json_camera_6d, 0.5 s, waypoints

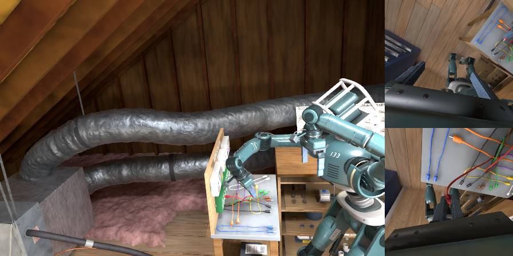R 300 328 1603, 51 76 40, -32 -26 91, 12. L 461 146 1248, 11 94 32, -14 -31 94, 110. Base. Camera 1038, -11 -94 -32
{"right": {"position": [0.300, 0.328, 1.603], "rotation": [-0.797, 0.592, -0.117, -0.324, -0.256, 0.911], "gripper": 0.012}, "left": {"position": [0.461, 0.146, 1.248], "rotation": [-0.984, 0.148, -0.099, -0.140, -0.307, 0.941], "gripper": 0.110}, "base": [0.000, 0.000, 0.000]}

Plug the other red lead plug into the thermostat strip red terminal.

{"right": {"position": [0.297, 0.303, 1.581], "rotation": [-0.498, 0.662, -0.561, -0.797, -0.094, 0.597], "gripper": 0.000}, "left": {"position": [0.461, 0.146, 1.248], "rotation": [-0.984, 0.148, -0.099, -0.141, -0.307, 0.941], "gripper": 0.110}, "base": [0.000, 0.000, 0.000]}
